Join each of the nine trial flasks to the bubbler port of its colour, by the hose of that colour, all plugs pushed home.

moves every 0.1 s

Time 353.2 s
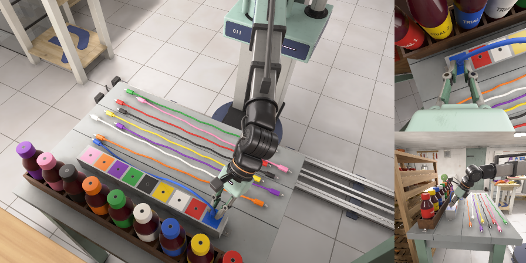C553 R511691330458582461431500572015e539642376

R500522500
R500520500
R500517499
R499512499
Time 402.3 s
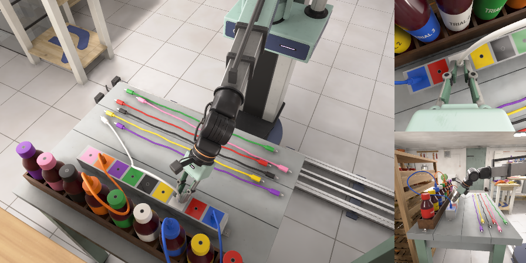C553 R487693342458581460431500573015e520645389

R500496499
hold
hold
R500500500500500500500
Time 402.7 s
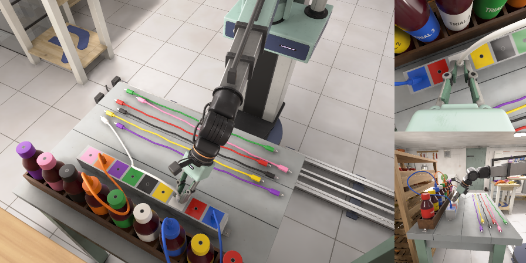C553 R487693342459583461431500573015e519644388

hold
hold
hold
R500500501500500500512
hold
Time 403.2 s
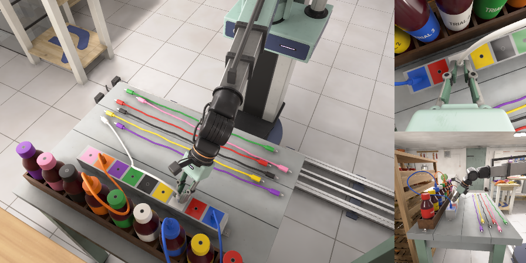C553 R487693342459583461431500573015e519644388

hold
hold
R501500500
R505496504499500501500
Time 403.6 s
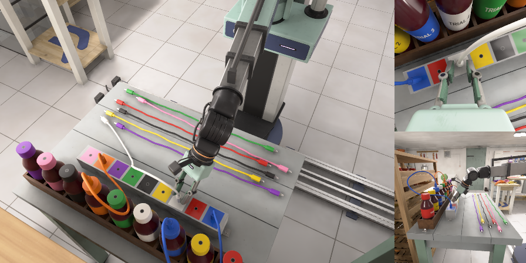C553 R487693342459583461431500573027e519644388

R510491509
R518483520503497501500
R523476531508494500500
R515466541516488500500
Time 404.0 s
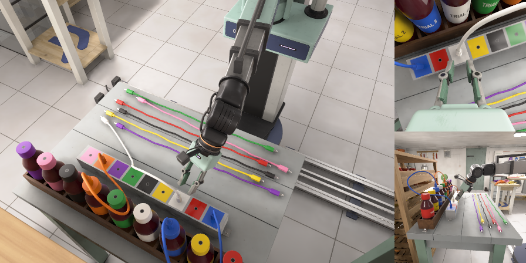C553 R493688349460584463429496570027e523639393

R501457547523483500500
R482453549529479500500
R468454549531478500497
R457462549532477500500
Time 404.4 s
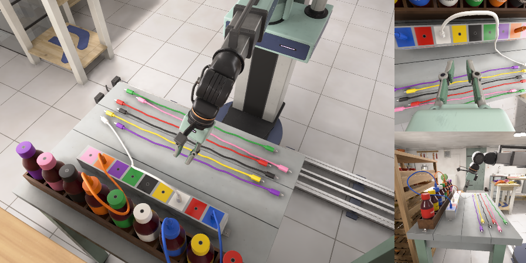C553 R488673365466592482415478548027e518624398

R449473551532477501500
R443488551532477501500
R440501551532478501500
R438511550532478500500
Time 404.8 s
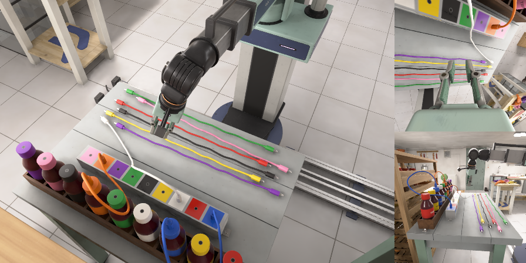C553 R470669382467594506407466515024e503617400

R438517549533478501500
R438518548533477501500
R438518548532477501500
R437518548532477501500
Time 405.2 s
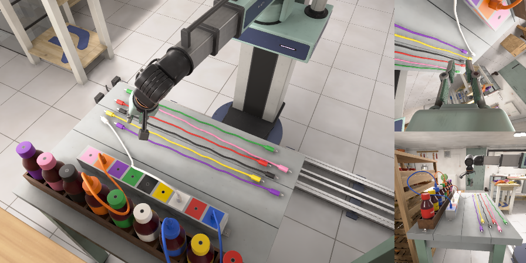C553 R450674398462587530408467478024e488624401

R437518549532477500500
R438518548532477501500
R438518548532477501500
R438519547532478501500
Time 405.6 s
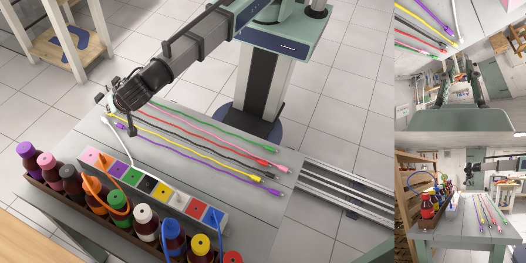C553 R430680413451573548418481446024e475635405

R439522545531478501500
R452533535525482501500
R470544522518487501500
R486546509510492501500
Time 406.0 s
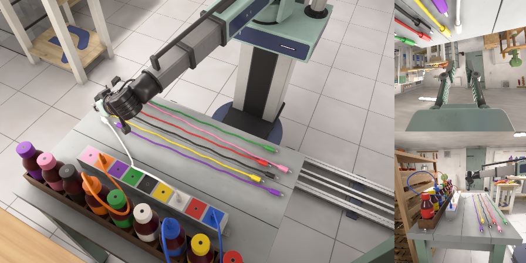C553 R415691425441559555430497428024e466651411

R494540502505496500500
R498525500
R500513500
hold
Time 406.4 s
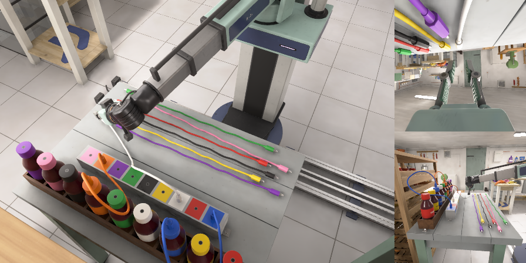C553 R415699425440557556432500427024e466661411

hold
hold
R502507499
R503513497
R504520497500501500500
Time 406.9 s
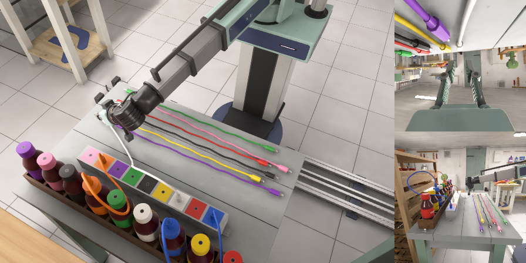C553 R415701424440558556432499427024e466662411

R503521497
R501521499
R500519499500501500500
R500513500
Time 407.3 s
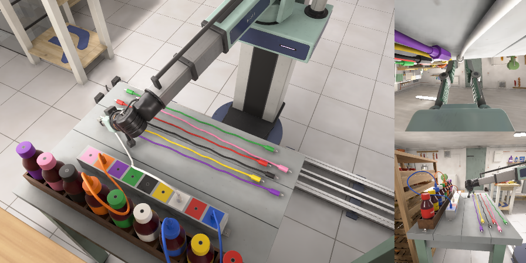C553 R416708424440557556431499428024e466669409

R500507500
hold
R500500500500500500476
R500500500
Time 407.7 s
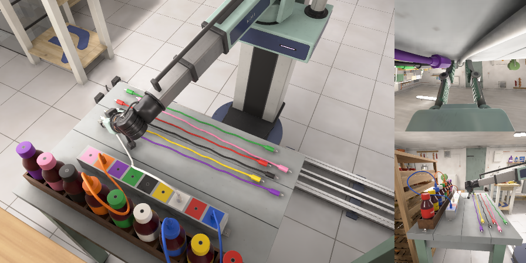C553 R416709424441557557431500428024e466670409

hold
hold
hold
hold
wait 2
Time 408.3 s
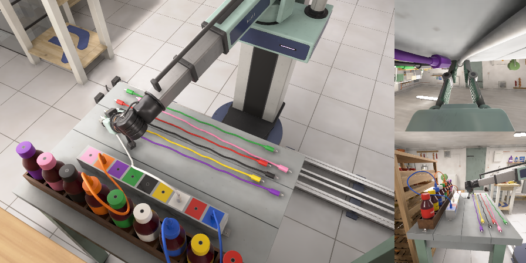C553 R416709424441557557431500428015e466670409

R500492500
R500482499499500500500
R503466497497502499500
R507454493494503498500
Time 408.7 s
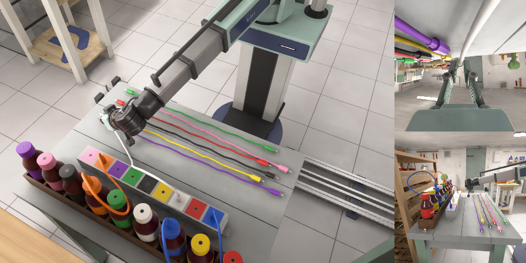C553 R416703423442559556430499429015e466666409

R516448484490506496500
R524448474485508495500
R531454464480510493500
R536459458476512492500
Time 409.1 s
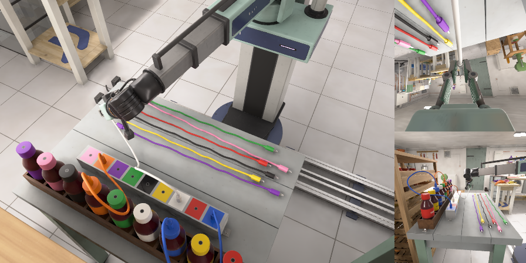C553 R424686415450571549424491436015e468646406

R539463455474513491500
R540464454472514491500
R540464454472514491500
R540464454472514491500
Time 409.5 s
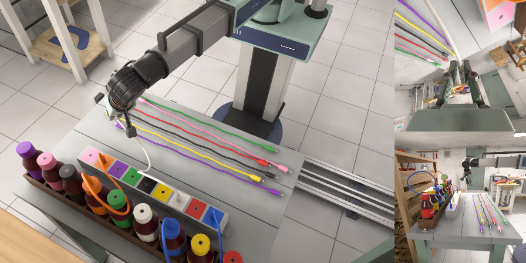C553 R437674400464588531414481453015e473627402

R540464454472514491500
R540464453472514491500
R540464453472514490500
R539464452472513490500
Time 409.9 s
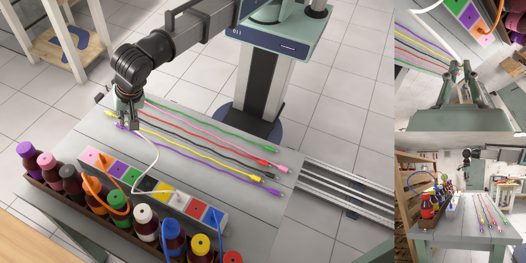C553 R450662384476597507406479474015e478612400

R538466450471513490500
R536469446471514491500
R531474441471514491500
R526479437472514491500
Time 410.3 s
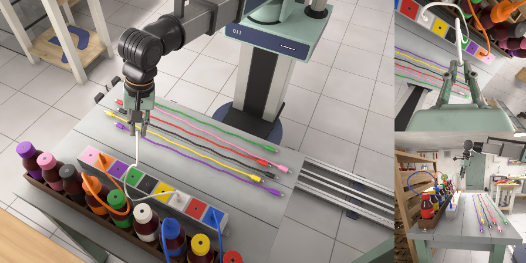C553 R462652367485596478402483495015e484602400

R519486433472514491500
R514492430473513491500
R509497429475512492500
R506502429479510493500
